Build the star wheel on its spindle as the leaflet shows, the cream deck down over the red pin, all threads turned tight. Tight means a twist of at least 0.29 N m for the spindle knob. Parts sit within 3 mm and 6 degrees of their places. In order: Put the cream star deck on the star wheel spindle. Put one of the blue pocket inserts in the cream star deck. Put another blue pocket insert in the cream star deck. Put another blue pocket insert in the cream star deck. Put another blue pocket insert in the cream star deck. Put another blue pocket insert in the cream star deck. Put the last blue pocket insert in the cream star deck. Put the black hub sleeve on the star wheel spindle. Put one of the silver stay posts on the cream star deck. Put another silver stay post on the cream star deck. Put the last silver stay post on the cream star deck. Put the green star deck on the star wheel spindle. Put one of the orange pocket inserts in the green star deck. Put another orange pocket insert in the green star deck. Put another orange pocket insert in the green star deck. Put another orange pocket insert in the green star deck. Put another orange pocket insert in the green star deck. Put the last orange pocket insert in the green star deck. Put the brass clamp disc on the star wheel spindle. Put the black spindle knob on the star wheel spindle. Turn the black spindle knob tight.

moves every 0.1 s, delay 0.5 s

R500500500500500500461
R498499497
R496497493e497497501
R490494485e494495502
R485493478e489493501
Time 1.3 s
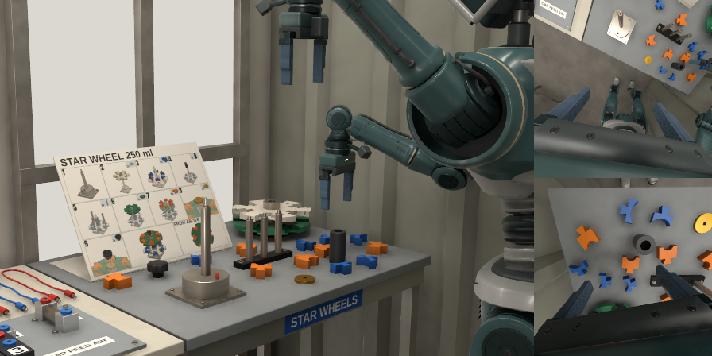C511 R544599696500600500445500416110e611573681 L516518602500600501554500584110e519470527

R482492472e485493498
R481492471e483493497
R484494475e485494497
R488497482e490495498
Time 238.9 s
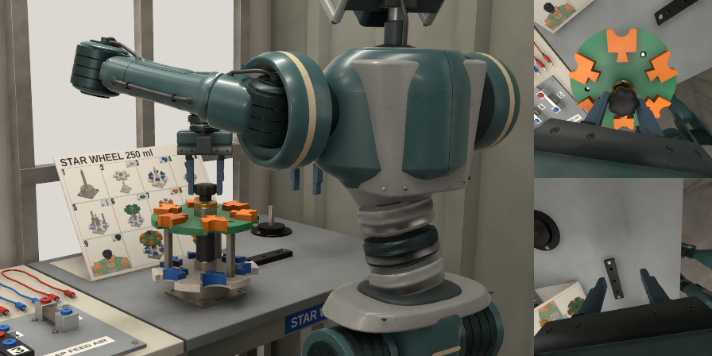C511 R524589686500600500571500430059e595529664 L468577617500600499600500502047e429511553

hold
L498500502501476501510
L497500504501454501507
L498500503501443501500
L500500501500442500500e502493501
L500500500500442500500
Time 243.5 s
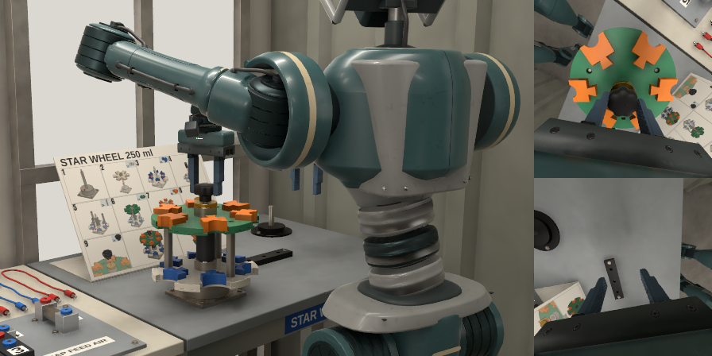C511 R524589686500600500571500430059e595529664 L468577618500600501415500553046e431505554

L495500499499521500500
L495500499499533500500e499501499
L495500499499547500500e499502499
L495500500499555500500e499504500
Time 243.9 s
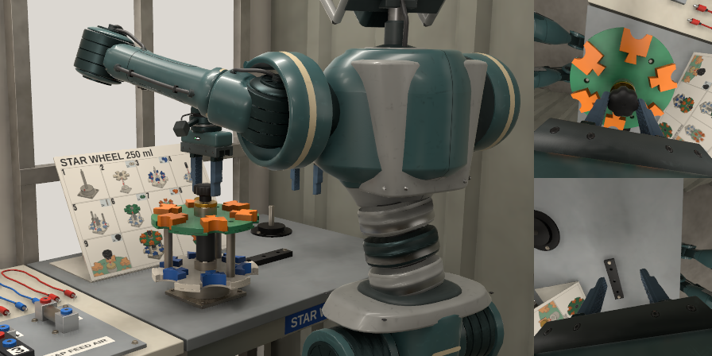C511 R524589686500600500571500430059e595529664 L468577618500600501433499574046e430506554

L495500500499556500500e499505500
L494500501499544500500
L494500501499530500500
L494500502500521501500
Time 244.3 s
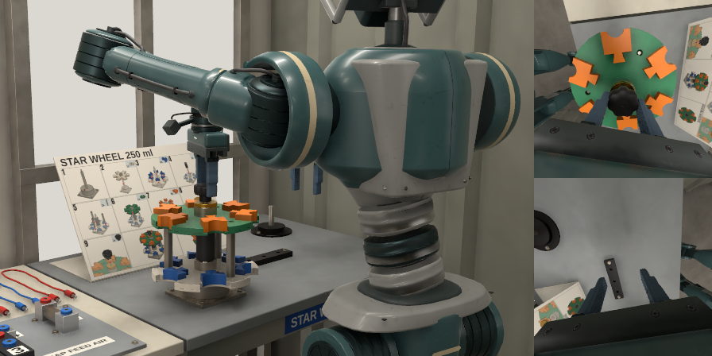C511 R524589686500600500571500430059e595529664 L468577618500600501474499597046e430507554

L494500502500519501500
L494500502500519501500
L494500502500520501500
L495500502500532501500
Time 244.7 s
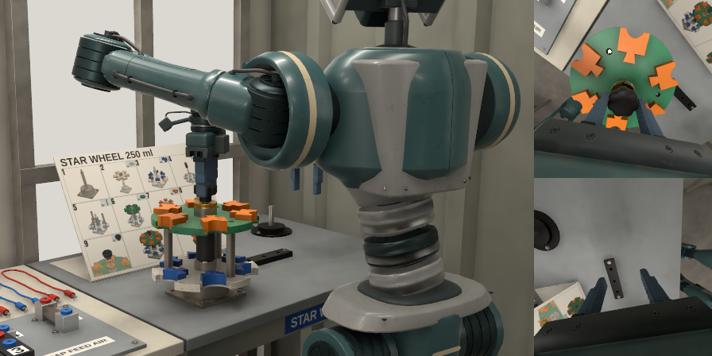C511 R524589686500600500571500430059e595529664 L468577617501600500538500593046e429509553

L495500503500547501500e499501499
L495500503500556501500e499501499
L495500503501555500500e500502500
L496500504501537500500
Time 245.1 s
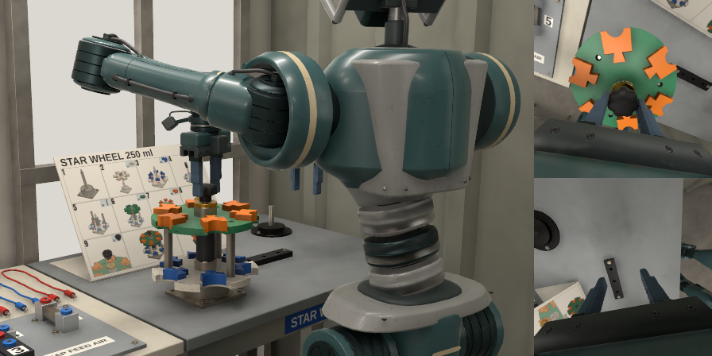C511 R524589686500600500571500430059e595529664 L468577617501600500562500578046e429510553

L496500504501516500500
hold
hold
L499501501500500500500
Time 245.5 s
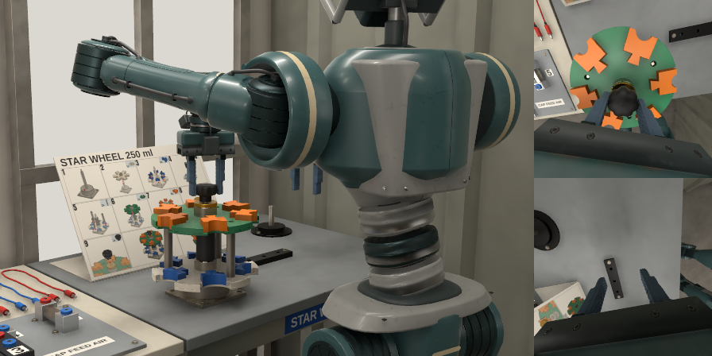C511 R524589686500600500571500430059e595529664 L468577617500600500599500517046e429511553

hold
hold
hold
L500500500500500500500
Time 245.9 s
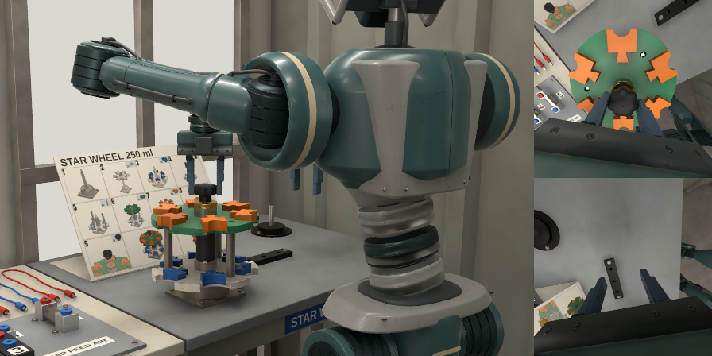C511 R524589685500600500571500430059e595529664 L468577617500600500600500502046e429511553

hold
hold
hold
hold
L498500502501475500510
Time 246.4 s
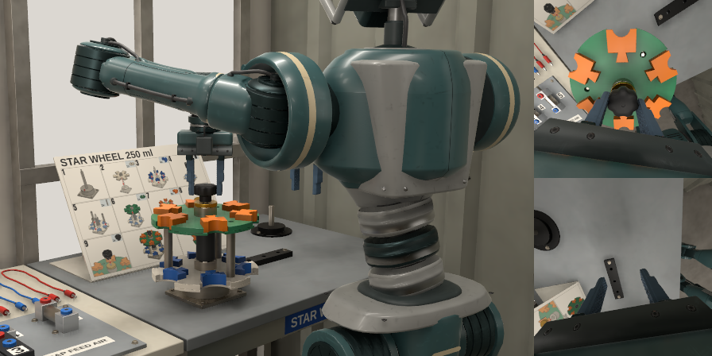C511 R524589686500600500571500430059e595529664 L468577617500600500600500502046e429511553

L497500504501451501508
L497500503500441501500e502495502
L499500501500442500500
L500500500500442500500
L500500500500441500500e501494500
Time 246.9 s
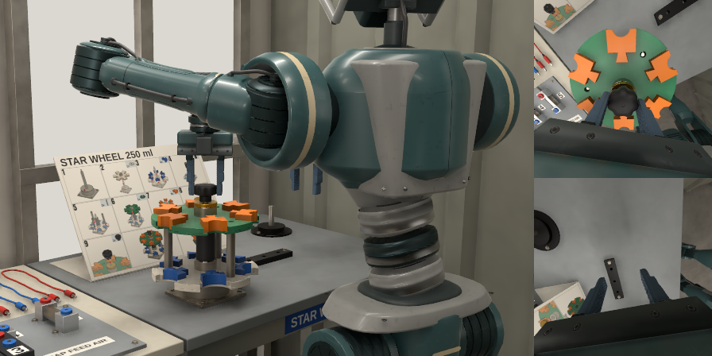C511 R524589686500600500571500430059e595529664 L468577617500600500600500504046e429511553

L500500500500441501500
L500500500501442501500
L500501499500442500500
L500500500500442500500e502493500
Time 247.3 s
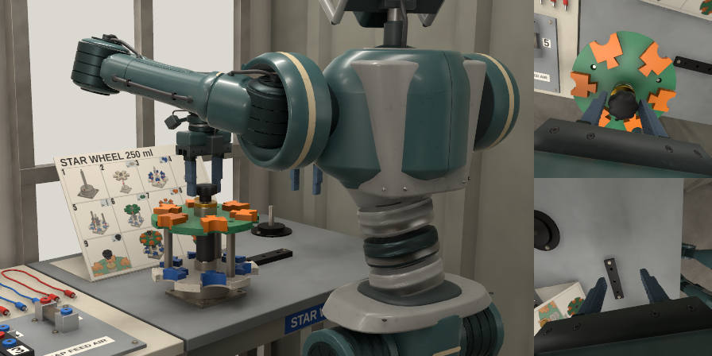C511 R524589686500600500571500430059e595529664 L467577618500600500556500583054e429510553

L500500501500442500500
L501499501500442501500
L500500500500441501500
L500500500501441501500e503492501
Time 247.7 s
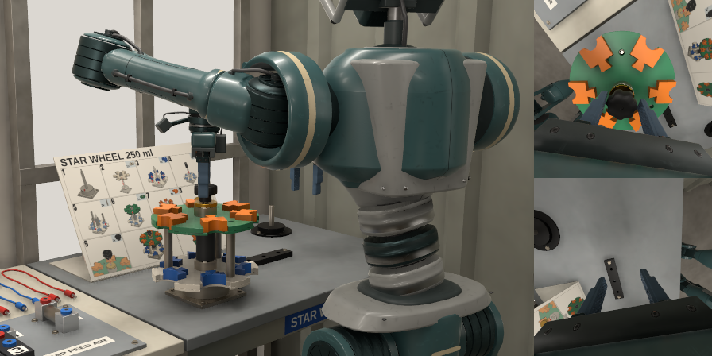C511 R524589686500600500571500430059e595529664 L467577617500600500476500597054e430508553

L500500500501442500500
L500500501500442500500
L499500500500441500500e503492501
L500500500500442501500
